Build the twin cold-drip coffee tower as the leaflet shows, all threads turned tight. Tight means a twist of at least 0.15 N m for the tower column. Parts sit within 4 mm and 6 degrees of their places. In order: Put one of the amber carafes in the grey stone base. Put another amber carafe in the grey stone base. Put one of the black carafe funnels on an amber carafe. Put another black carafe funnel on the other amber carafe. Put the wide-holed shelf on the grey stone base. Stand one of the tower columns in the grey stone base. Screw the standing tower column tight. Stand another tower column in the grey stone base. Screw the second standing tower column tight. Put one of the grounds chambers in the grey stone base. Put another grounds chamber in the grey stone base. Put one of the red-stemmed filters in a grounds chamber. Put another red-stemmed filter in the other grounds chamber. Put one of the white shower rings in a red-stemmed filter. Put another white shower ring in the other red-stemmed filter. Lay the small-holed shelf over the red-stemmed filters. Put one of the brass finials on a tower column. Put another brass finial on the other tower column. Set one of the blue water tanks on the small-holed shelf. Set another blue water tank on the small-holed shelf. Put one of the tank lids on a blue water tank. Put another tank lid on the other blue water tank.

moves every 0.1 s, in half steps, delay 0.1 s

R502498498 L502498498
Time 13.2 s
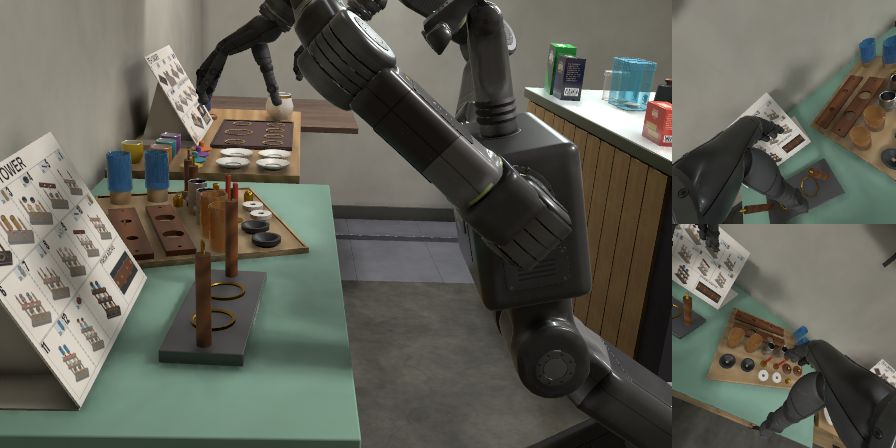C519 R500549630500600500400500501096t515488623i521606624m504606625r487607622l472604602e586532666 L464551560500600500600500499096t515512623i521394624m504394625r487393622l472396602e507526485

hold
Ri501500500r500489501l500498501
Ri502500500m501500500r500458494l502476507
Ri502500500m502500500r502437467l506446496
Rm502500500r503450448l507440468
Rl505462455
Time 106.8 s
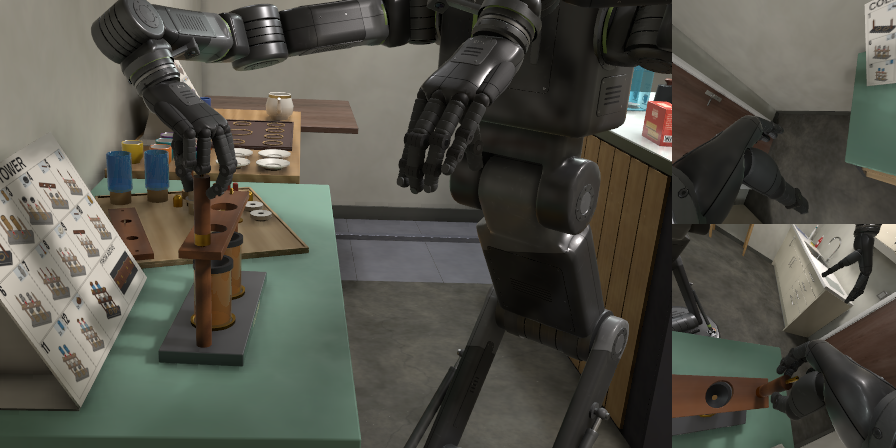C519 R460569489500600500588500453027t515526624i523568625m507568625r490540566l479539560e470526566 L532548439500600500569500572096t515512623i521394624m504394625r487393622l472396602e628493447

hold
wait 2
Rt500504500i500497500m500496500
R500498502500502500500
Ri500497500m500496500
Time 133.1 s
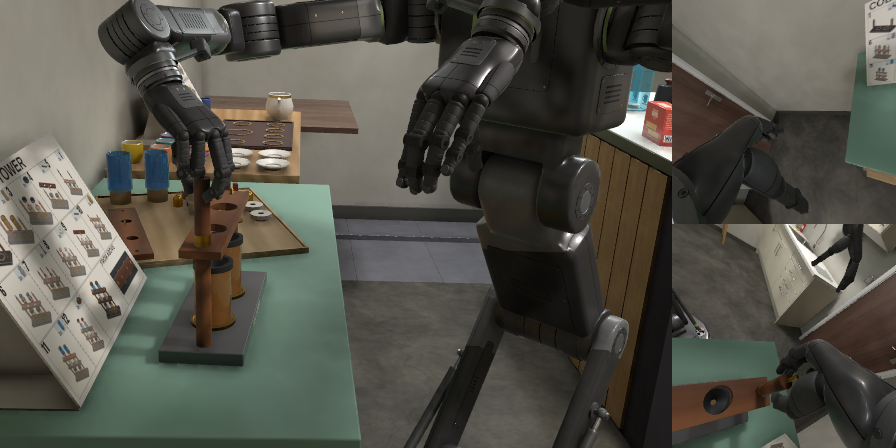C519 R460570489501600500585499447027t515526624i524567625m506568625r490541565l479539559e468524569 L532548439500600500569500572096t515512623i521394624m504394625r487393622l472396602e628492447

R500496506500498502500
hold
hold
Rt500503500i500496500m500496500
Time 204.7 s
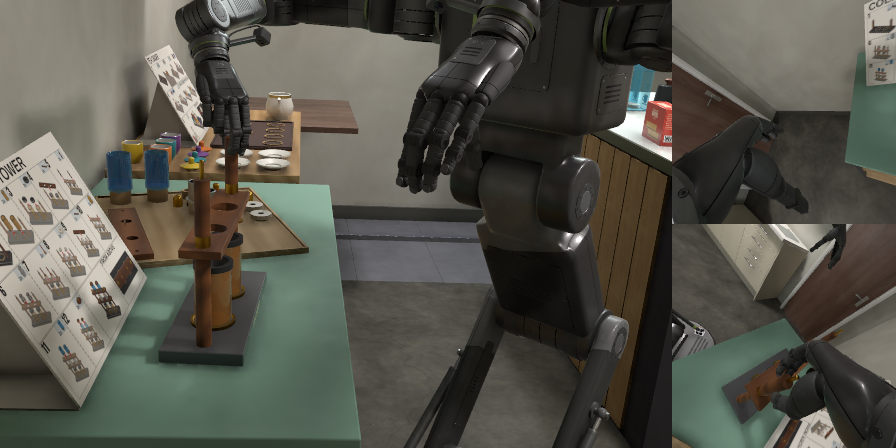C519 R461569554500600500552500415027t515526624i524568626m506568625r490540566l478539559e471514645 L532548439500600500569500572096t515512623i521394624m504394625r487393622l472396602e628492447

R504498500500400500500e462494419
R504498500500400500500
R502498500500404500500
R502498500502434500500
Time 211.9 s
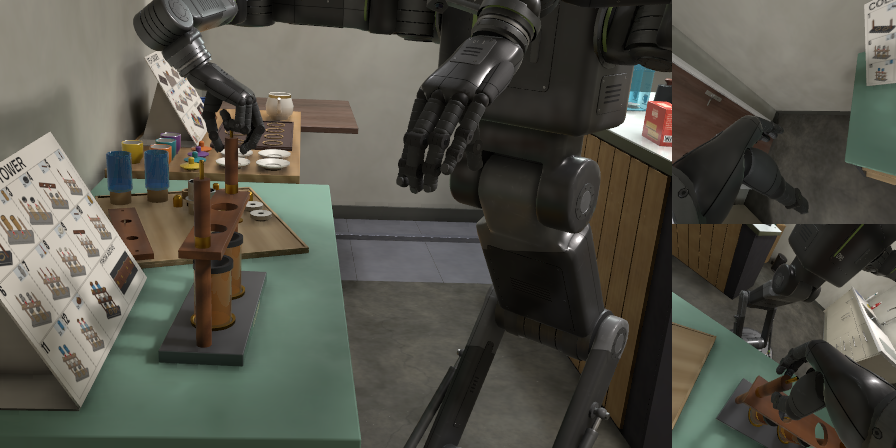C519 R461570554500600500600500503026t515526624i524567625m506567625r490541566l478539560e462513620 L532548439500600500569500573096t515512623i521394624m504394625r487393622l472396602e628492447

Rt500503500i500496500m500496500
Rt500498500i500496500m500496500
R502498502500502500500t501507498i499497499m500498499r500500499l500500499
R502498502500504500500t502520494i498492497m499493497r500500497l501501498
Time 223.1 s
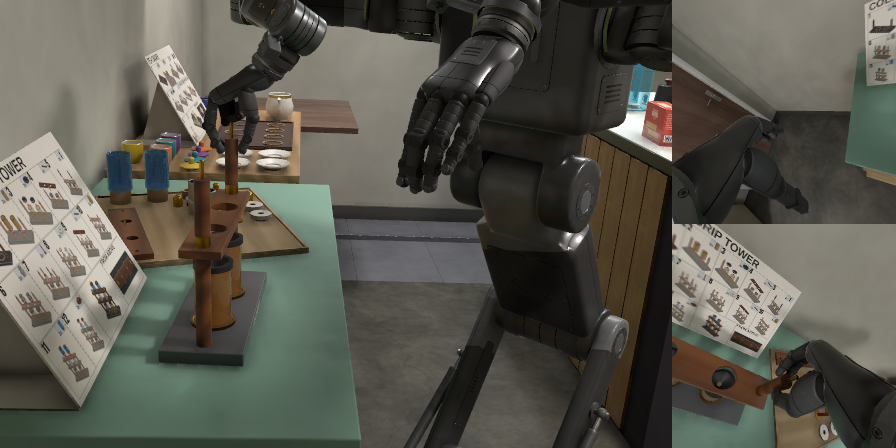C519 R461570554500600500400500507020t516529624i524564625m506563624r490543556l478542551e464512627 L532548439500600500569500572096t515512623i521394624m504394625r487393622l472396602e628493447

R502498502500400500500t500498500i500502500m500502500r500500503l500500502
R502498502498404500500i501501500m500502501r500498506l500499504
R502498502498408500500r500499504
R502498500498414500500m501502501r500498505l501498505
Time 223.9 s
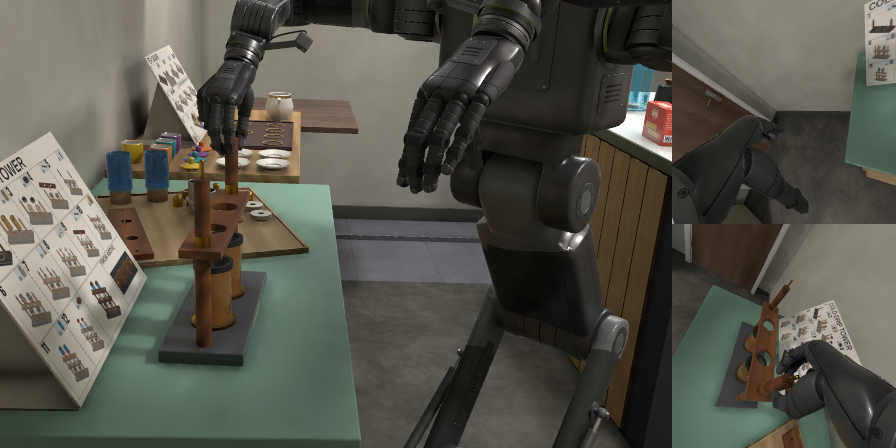C519 R461570554500600501471501404026t515526624i524567625m506568625r490540564l478540558e478515654 L532548439500600500569500572096t515512623i521394624m504394625r487393622l472396602e628493447

R500498498498418500500
R502498498500414500500
R502498500500410500500e465490447 Le500502500
R502498500500404500500
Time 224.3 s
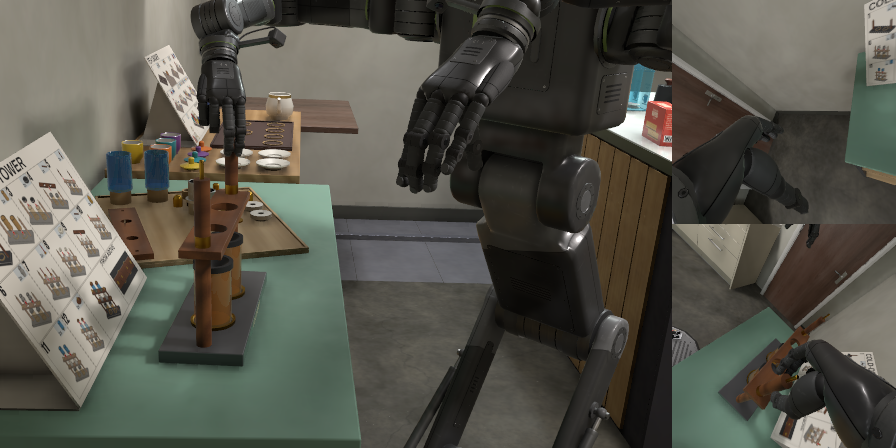C519 R461570554500600500530500405026t515526624i524567625m507568625r490540566l478539559e474515649 L532548439500600500569500572096t515512623i521394624m504394625r487393622l472396602e628493447

R502496498500400500500
R504500498500400500500
R502498500500398500500
R502498500500400500500e468494413
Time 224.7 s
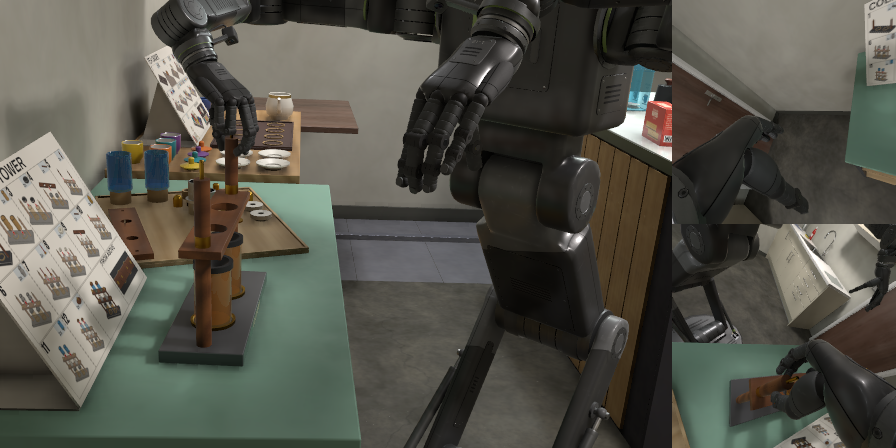C519 R461570554500600500586500449026t515526624i524567625m507568625r490540566l478539559e466513634 L532548439500600500569500573096t515512623i521394624m504394625r487393622l472396602e628493447

R504498500502418500500
R502498502502458502500
R502500504502488502500
R502498504
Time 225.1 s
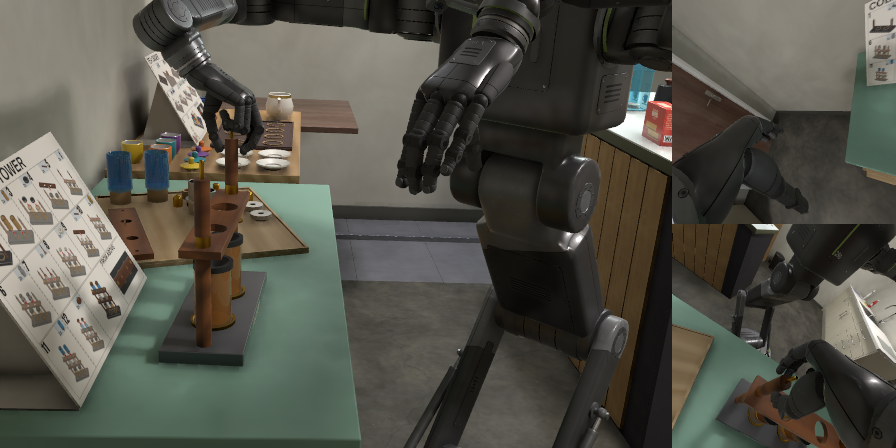C519 R461570554501600499600499502026t515526624i524567625m507568625r490540566l478539559e462512620 L532548439500600500569500572096t515512623i521394624m504394625r487393622l472396602e628493447

hold
Rt500504500i500495500m500495500
hold
Ri500494500m500495500
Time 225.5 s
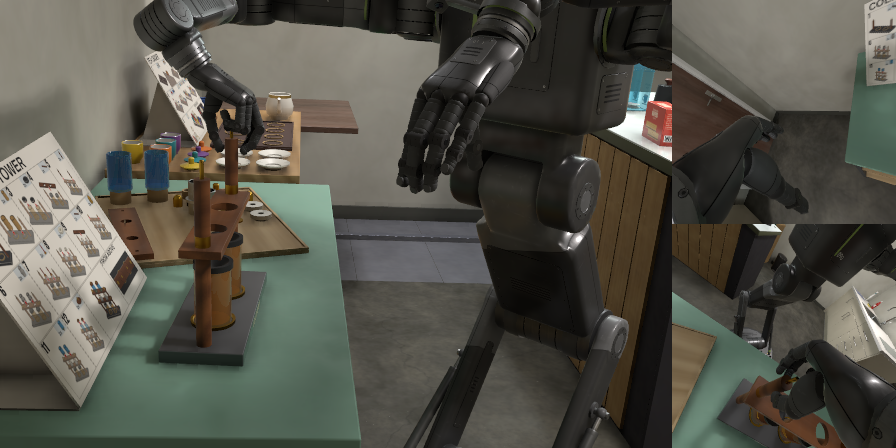C519 R461570554500600500600500503025t516527624i524566626m507567625r490540566l478539559e462512620 L532548439500600500569500573096t515512623i521394624m504394625r487393622l472396602e628493447

Rt499499500i500499500m500499500
R504498502500502500500t500509498i499496499m500496498r500500499
Rt502523492i498489496m499489495r500500497l501500498
R502498500500510500500t504535484i497483493m499484492
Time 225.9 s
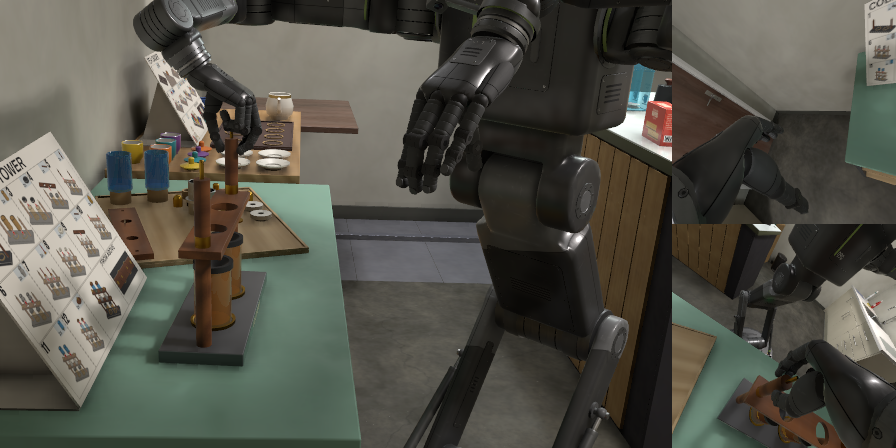C519 R461570554500600500600500502018t515529624i524561625m507562625r490540566l478539559e462512620 L532548439500600500569500572096t515512623i521394624m504394625r487393622l472396602e628493447

R502498500500526500500t504535483m499484492r500500497l501501497
R504498500500550500500t504535484i497483493m499483492r500500497
R504498500500578500500t504533484m499483492l501500498
R504498500498594502500t504531486i498485494m499485493r500500497l500500498
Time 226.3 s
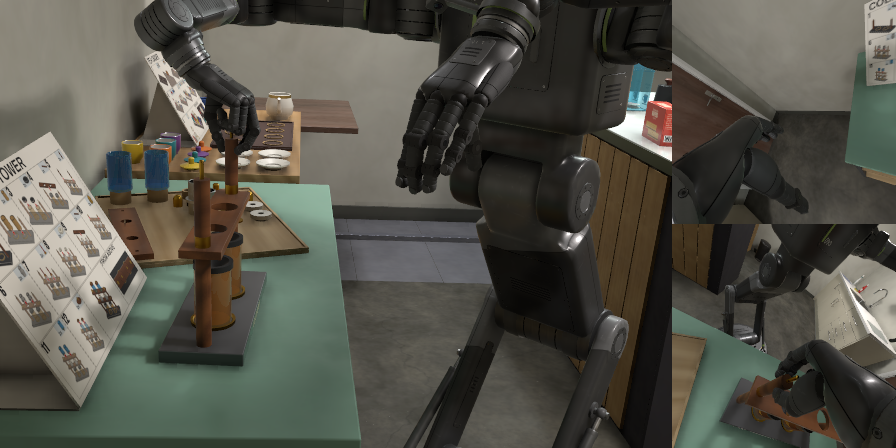C519 R461570554500600500598500482013t515532623i523560625m506561624r490540562l479540556e463513625 L532548439500600500569500572096t515512623i521394624m504394625r487393622l472396602e628493447

R504498500498598502500t503528489i498487495m499486494l500500498
R502498500500600500500t502522492i498490496m499489495r500501497l500500498
R502498500500600500500t502517495i498493498m499491497r500501497l500501498
R502498500500596500500t502517494l500501498
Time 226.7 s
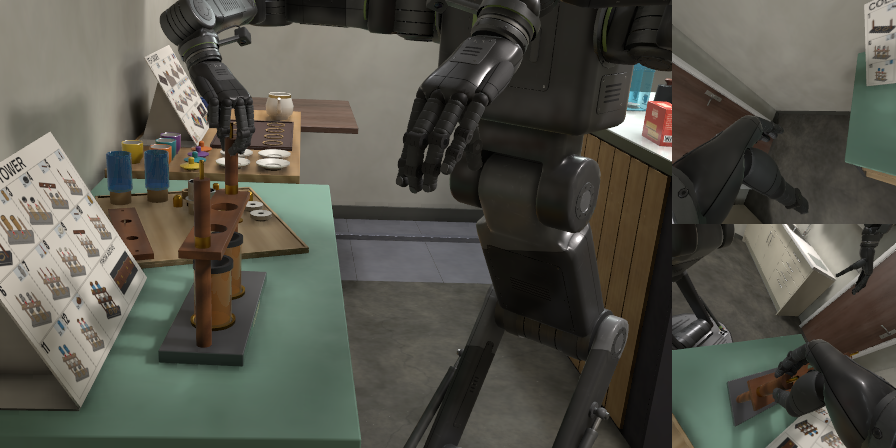C519 R461570554500600500562500421013t515532624i524559625m506561625r490540559l479540554e470514642 L532548439500600500569500573096t515512623i521394624m504394625r487393622l472396602e628493447

R502498500498590500500t502519494i498491497m500491496r500501498l500501498
R502498500498584500500
R502498500500580500500
R502498500500576500500m499490496r499502499
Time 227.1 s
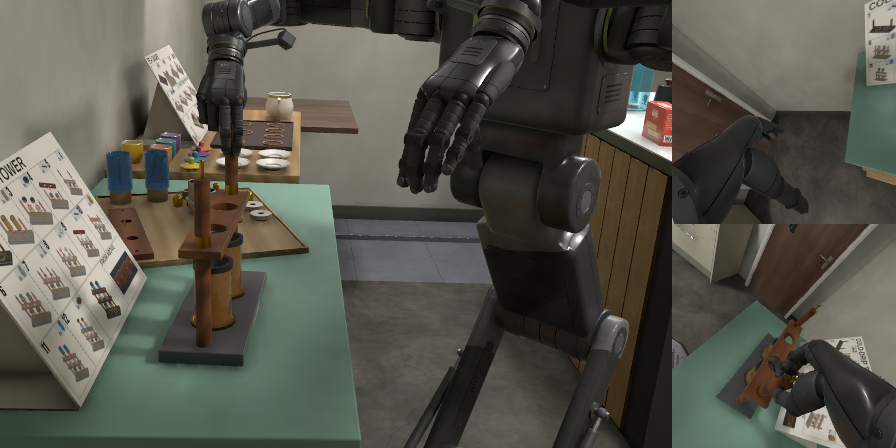C519 R461570554500600500499500400014t514532624i523560625m507561625r490541556l478541551e477514653 L532548439500600500569500573096t515512623i521394624m504394625r487393622l472396602e628493447

R502498500500578500500
R500498500500582500500
R500498500500586500500
R500498502502592500500e461490445 Le500502500
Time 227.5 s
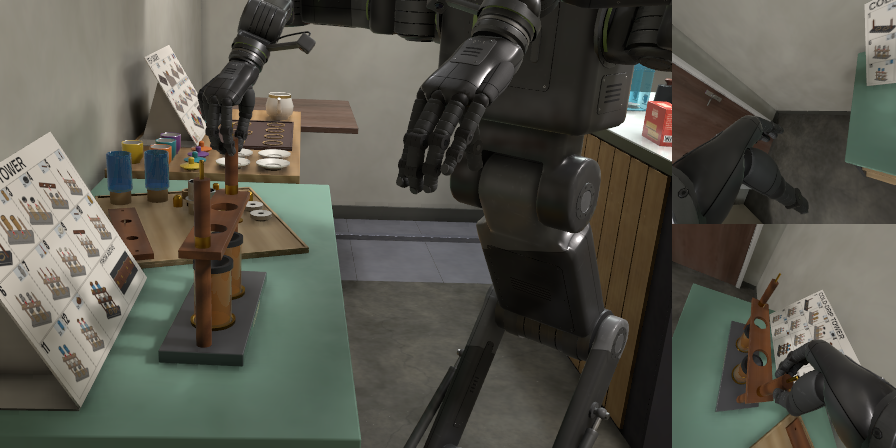C519 R461570554500600500444500417014t514532624i523560625m506562625r490543556l478542551e477515653 L532548439500600500569500573096t515512623i521394624m504394625r487393622l472396602e628493447

R500498502502598500500
R500498502500600500500
R500498502500600500500
R500498502502602500500e458490389 Le502500500
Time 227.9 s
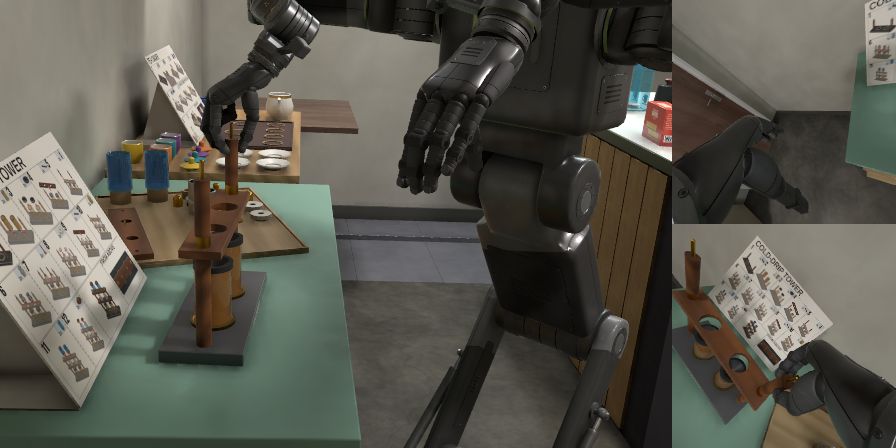C519 R461570554500600499404500473014t515532624i523560625m506561625r490543556l478542551e468513638 L532548439500600500569500573096t515512623i521394624m504394625r487393622l472396602e628493447

R502498502502596500500
R502498504502564502500
R502498504
hold
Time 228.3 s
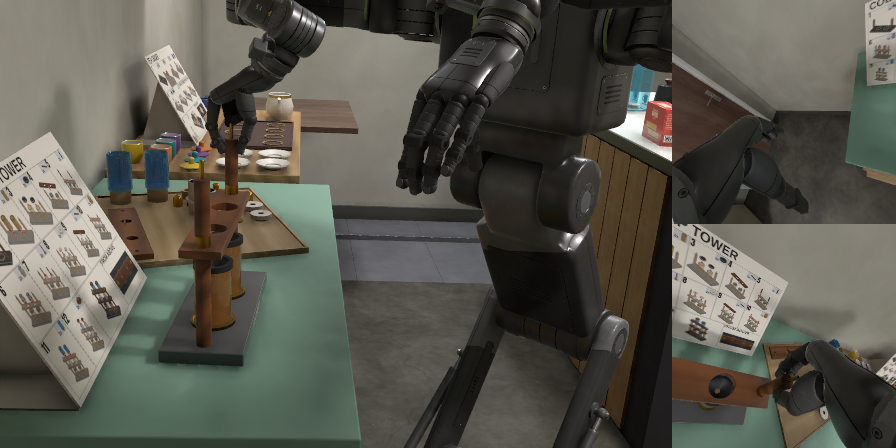C519 R461570553500600500407500536014t515532624i523560625m506561625r490543556l478542551e462512619 L532548439500600500569500572096t515512623i521394624m504394625r487393622l472396602e628493447

hold
Rt502514495i499492497m500493497
R502498504500494498500t500506499i500497499m500497499
R502498504500476498500t499500500i500501500m500501500
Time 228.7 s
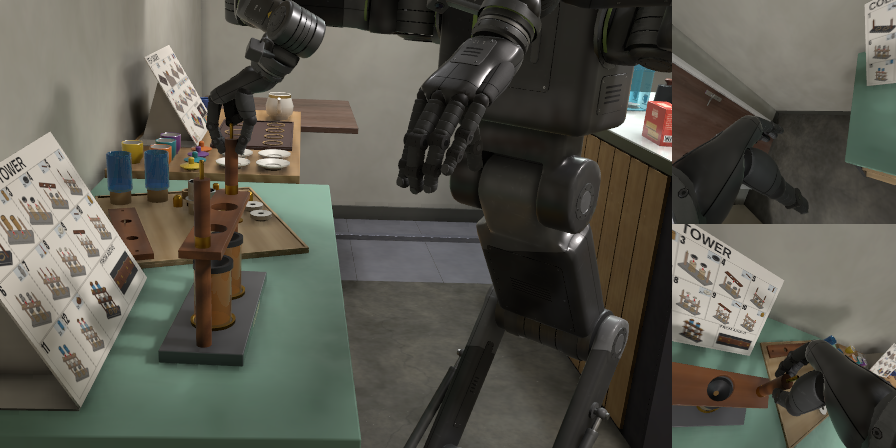C519 R461570554499600500407499537014t515532624i524560625m506561625r490543556l478542551e461512618 L532548439500600500569500572096t515512623i521394624m504394625r487393622l472396602e628493447

R502498502500456500500t499499500
R502498502500432500500t499499500i499502500m500502500
R502498502500410500500t500498500i499502500m500503500
R502498502498400500500t500496500i500504500m500505500r500499501l500500501
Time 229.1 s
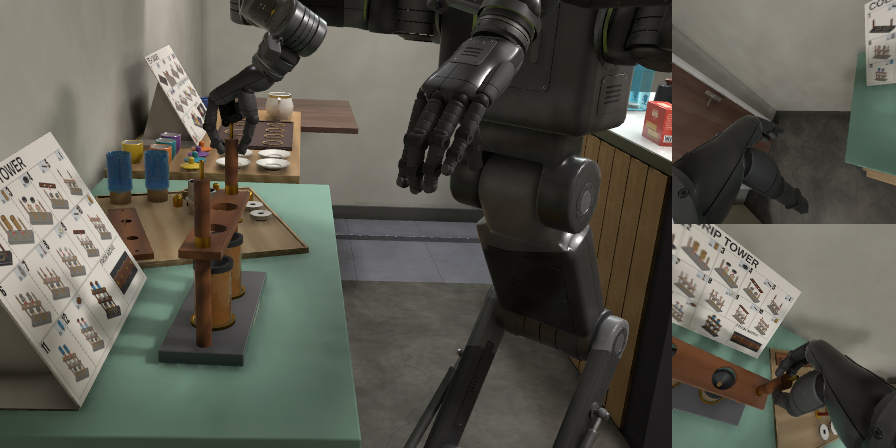C519 R461570554500600501400500508018t515530624i524563625m506563625r490543556l478542551e464513627 L532548439500600500569500572096t515512623i521394624m504394625r487393622l472396602e628493447

R502498502498400500500i500505500r500498504l500499504
R502496502498402500500i500503500l500499503
R502496500498406500500i500501500r500499507l501498505
R500496498496412500500l500500503
